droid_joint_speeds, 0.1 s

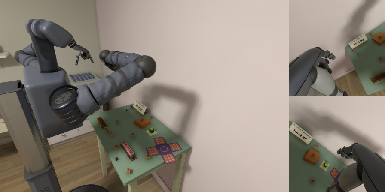R joints 111 11 -88 112 -105 95 -79, 437 57 417, 0 0 -100, 100 0 0, 96, tips 15 -12 123, 21 106 124, 4 106 125, -13 107 122, -28 104 102. L joints 69 114 -27 131 110 -82 28, 308 388 508, 0 0 -100, -100 0 0, 71, tips 15 12 123, 15 -105 124, 6 -43 74, -10 -40 66, -21 -39 60. Torso joints 798. Base. Camera -8 -778 795, 54 72 -44, 81 -59 2

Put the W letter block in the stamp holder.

[0.00, 0.00, 0.00, 0.00, 0.00, 0.00, -0.01, 0.00, 0.000, 0.000, 0.000, 0.000, 0.000, 0.000, 0.000, 0.000, 0.000, 0.000, 0.000, 0.000, 0.000, 0.000, 0.000, -0.08, -0.13, -0.07, 0.12, -0.18, 0.14, -0.01, 0.46, 0.000, -0.025, -0.008, 0.000, 0.029, -0.007, 0.000, 0.000, 0.000, 0.000, 0.000, 0.000, 0.000, 0.000, 0.000, 0.000, 0.000, 0.000, 0.00]
